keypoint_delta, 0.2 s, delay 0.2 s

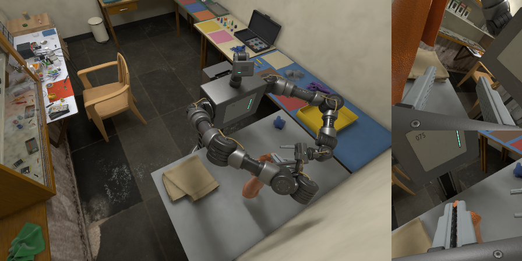R 354 752 376, -11 50 86, 99 0 12, 4. L 489 927 485, -99 9 8, 4 -33 94, 55. Base. Camera 2038, 1 83 56, 100 -1 0

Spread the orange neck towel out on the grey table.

R500499500503501501494501500 L492498498502498505500500506
